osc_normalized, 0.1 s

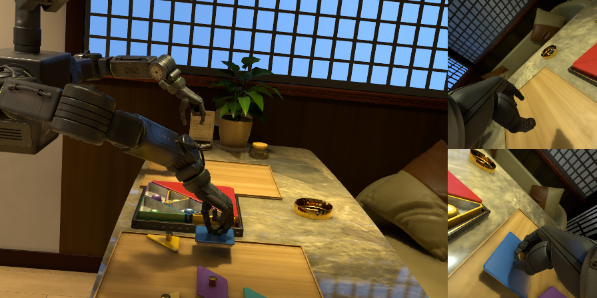R 555 -196 64, 0 0 -100, 100 1 0, 7, tips 13 28 104, 20 47 105, 5 49 105, -8 33 50, -18 33 45. L 471 380 201, 10 0 -99, -99 0 -10, 25, tips 12 -13 104, 13 -66 105, 5 -37 62, -8 -34 55, -18 -33 50. Base. Camera 504 -1380 539, 4 97 -23, 99 -2 10

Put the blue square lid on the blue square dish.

[-0.022, 0.075, 0.086, 0.005, 0.005, 0.078, 1.00, 0.000, 0.000, 0.000, 0.000, 0.000, 0.000, 0.000, 0.000, 0.000, 0.000, 0.000, 0.000, 0.000, 0.000, 0.000, 0.000, 0.000, 0.000, 0.000, 0.000, 0.000, 0.39, 0.000, 0.000, 0.000, 0.000, 0.000, 0.000, 0.000, 0.000, 0.000, 0.000, 0.000, 0.000, 0.000, 0.000, 0.000, 0.000, 0.000, 0.000]
